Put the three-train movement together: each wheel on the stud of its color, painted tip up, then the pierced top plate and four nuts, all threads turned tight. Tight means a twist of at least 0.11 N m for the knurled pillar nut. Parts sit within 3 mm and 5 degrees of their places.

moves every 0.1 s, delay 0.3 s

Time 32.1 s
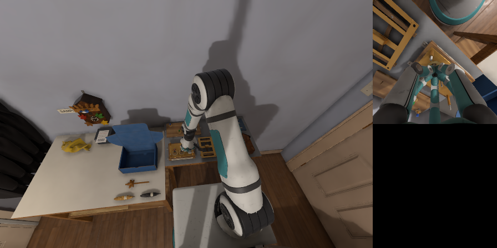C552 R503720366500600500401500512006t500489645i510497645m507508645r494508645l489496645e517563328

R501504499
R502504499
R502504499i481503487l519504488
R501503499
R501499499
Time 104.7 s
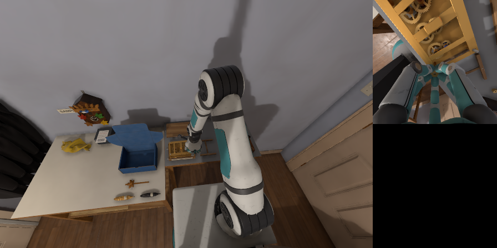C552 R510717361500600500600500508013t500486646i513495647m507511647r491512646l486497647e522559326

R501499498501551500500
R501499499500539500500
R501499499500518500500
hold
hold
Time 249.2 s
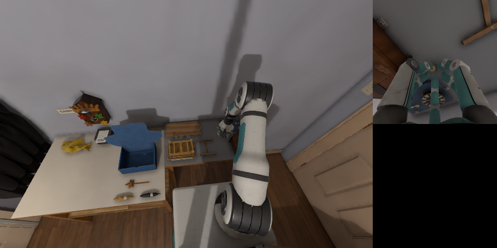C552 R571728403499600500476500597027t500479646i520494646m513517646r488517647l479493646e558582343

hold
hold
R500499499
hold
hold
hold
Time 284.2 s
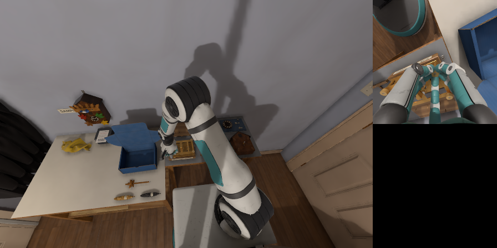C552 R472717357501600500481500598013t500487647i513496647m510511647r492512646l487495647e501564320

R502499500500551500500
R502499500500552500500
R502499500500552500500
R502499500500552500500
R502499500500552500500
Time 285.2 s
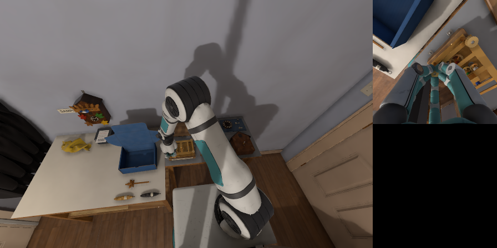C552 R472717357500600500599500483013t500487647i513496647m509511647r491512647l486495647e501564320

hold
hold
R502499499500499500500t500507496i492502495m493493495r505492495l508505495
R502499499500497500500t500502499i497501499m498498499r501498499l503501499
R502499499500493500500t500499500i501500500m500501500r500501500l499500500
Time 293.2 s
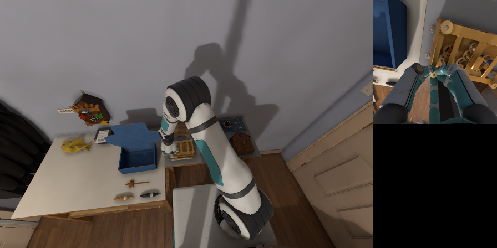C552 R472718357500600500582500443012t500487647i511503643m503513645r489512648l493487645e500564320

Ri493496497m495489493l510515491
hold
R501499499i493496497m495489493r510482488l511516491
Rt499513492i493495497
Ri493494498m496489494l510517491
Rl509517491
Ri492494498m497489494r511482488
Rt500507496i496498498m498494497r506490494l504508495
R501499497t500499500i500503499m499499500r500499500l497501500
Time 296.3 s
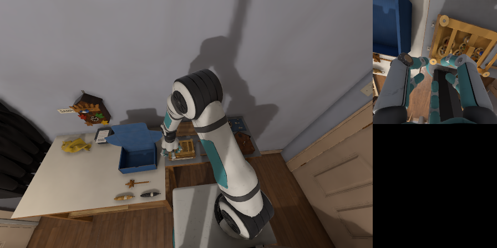C552 R475707355495600496584502445056t500464646i534489647m521529646r479529646l466489646e506557316

R519487492501494515500
R519487496505495514500
R519486500509496514500
R521486503512497512500
R524486506514499510500
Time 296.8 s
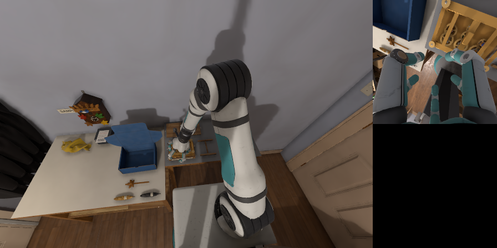C552 R485701349470595490586522454080t500452647i545485647m528539646r472539646l455485646e520550315

R527487507516499507500
R531488508517500504500
R530490508516501501500
R525493505513501499500
R517495502508500498500
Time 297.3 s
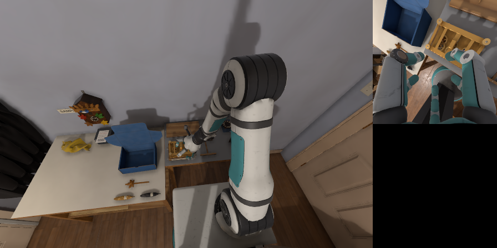C552 R497694352453588512581548466080t500452647i546485647m528539646r472539646l455485646e532544310

R510497501505500499500
hold
R502499500
hold
hold
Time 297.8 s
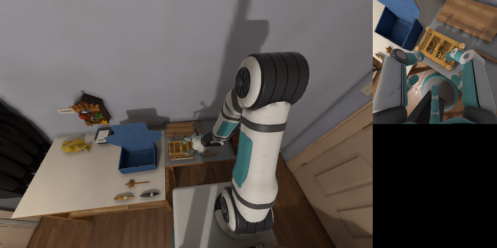C552 R507691355454585527581552473080t500452647i546485647m528539646r472539646l455485646e538541307

hold
hold
hold
hold
hold
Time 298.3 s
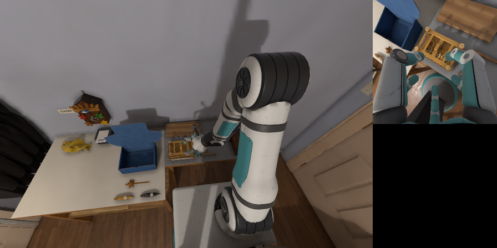C552 R507691355454585527581552474080t500452647i546485647m528539646r472539646l455485646e538541307

hold
hold
hold
hold
hold
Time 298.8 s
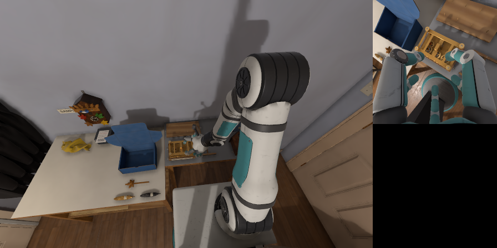C552 R507691355454585527581552474080t500452647i546485647m528539646r472539646l455485646e538541307

done
